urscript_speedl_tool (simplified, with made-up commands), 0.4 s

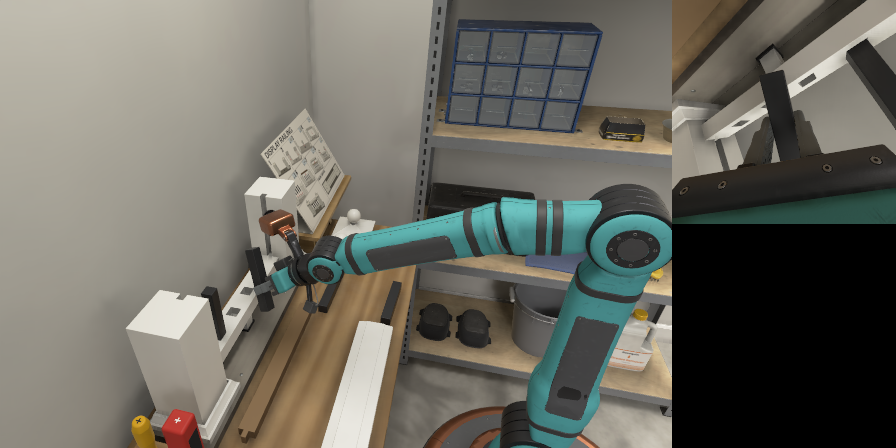R -187 730 842, -74 60 30, -53 -25 -81, 26. Base. Camera 1637, -1 54 84, 100 1 0

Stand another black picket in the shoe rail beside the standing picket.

speedl(in_tool([-0.054, 0.079, 0.038, -0.21, -0.41, -0.44]), a=5)
rq_move(254)
set_base([0.000, 0.000, 0.000])
